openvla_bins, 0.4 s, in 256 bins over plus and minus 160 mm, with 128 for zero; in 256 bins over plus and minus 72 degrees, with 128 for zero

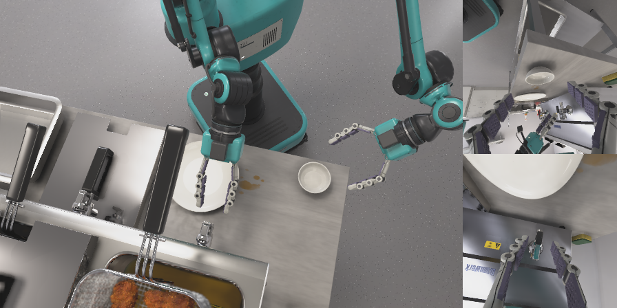R -39 106 781, -16 93 33, 97 21 -14, 50. L 272 25 852, -69 42 59, 29 91 -30, 108. Camera 911, -6 -33 -94

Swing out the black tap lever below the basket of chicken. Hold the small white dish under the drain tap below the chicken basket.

128 128 128 128 128 128 110 127 129 129 127 129 128 237
